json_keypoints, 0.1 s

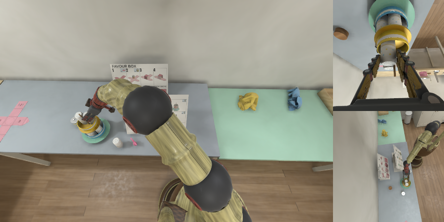R 266 796 1076, -20 63 -75, -95 -31 -1, 43. Base. Camera 40 224 1780, 49 17 -85, 33 -94 0
{"arm": {"points": [290.3, 720.3, 1165.2, 295.9, 806.2, 1075.8, 235.9, 786.5, 1075.4]}, "base": [0.0, 0.0, 0.000]}

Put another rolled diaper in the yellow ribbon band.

{"arm": {"points": [290.2, 720.2, 1165.1, 303.0, 808.5, 1075.8, 228.7, 784.1, 1075.3]}, "base": [0.1, -0.2, 0.000]}
